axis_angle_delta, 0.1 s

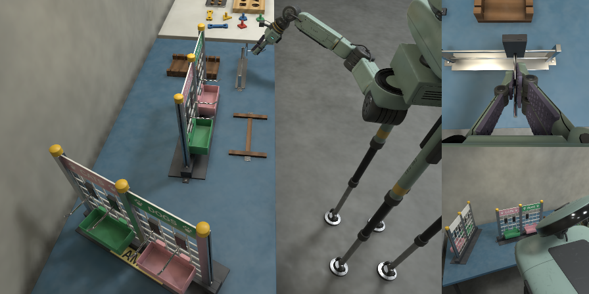R 662 -549 110, 57 -1 -82, 0 -100 1, 3. Base. Camera 661 826 931, 9 -66 -75, -99 -13 0

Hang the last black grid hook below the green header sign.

position: -0.4 4.5 2.8; rotation: -0.13 0.99 0.00 0.5; gripper: 0.0
base: 0.0 0.0 0.0
